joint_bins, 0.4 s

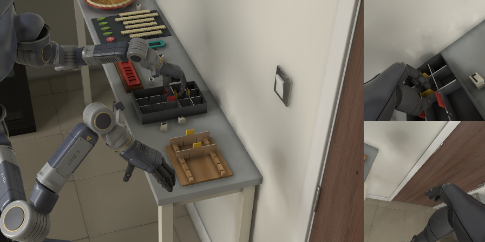R joints 50 80 -55 103 60 -98 37, 517 -238 246, 0 0 -100, 100 0 0, 96, tips 15 -12 123, 21 106 124, 4 106 125, -13 107 122, -28 104 102. L joints 77 54 -75 99 30 -72 36, 516 418 62, 8 4 -100, -90 -42 -9, 13, tips 15 -33 125, 24 -61 126, 6 -61 126, -9 -40 62, -21 -38 58. Torso joints 569. Base. Camera 705 -1378 1350, -7 78 -62, 99 10 1

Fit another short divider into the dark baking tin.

128 128 128 128 128 128 128 255 128 128 128 128 128 128 128 128 128 128 128 128 128 128 128 125 135 136 131 135 119 128 35 128 128 128 128 128 128 128 128 128 128 128 131 128 128 128 128 128 128 128
